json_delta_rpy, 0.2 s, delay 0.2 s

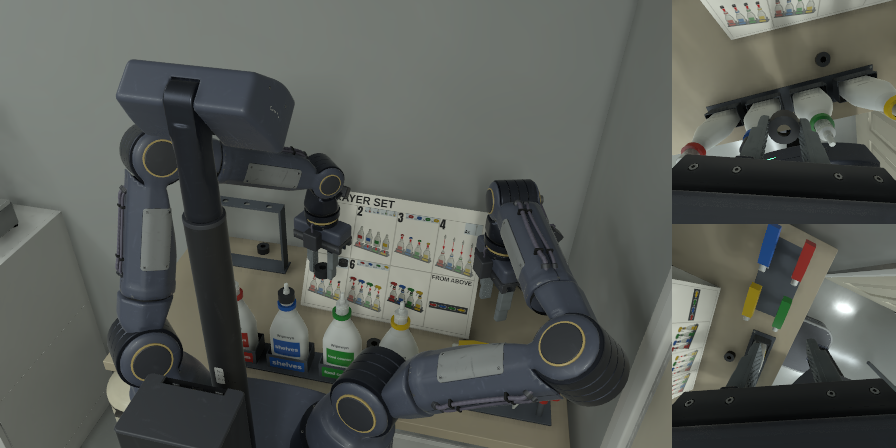R 299 -379 1138, 0 0 -100, -89 -46 0, 52. L 369 -36 1098, 0 1 -100, -34 -94 -1, 34. Base. Camera -577 -304 1891, 80 20 -57, 24 -97 -1

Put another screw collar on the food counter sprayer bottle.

{"left": {"position": {"x": -14.9, "y": -17.0, "z": 4.0}, "rotation": {"roll": 0.2, "pitch": 0.0, "yaw": 6.0}, "grip": 0.00}}
